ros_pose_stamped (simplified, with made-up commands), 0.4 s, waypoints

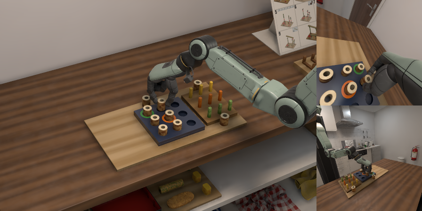R 637 238 68, 0 0 -100, 78 63 0, 12, tips 20 32 149, 21 75 150, 8 53 81, -13 50 72. Camera -551 975 1174, 66 -41 -63, -50 -87 3
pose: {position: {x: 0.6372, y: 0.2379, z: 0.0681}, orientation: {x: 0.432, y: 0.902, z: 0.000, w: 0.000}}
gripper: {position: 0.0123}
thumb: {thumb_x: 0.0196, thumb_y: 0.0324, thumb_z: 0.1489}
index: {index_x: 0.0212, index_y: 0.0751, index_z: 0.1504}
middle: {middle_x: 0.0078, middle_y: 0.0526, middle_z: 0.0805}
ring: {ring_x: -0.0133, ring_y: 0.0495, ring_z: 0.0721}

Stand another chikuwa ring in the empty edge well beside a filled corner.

pose: {position: {x: 0.6375, y: 0.2382, z: 0.0573}, orientation: {x: 0.432, y: 0.902, z: -0.001, w: 0.000}}
gripper: {position: 0.0000}
thumb: {thumb_x: 0.0202, thumb_y: 0.0383, thumb_z: 0.1478}
index: {index_x: 0.0218, index_y: 0.0701, index_z: 0.1490}
middle: {middle_x: 0.0077, middle_y: 0.0525, middle_z: 0.0804}
ring: {ring_x: -0.0133, ring_y: 0.0496, ring_z: 0.0720}
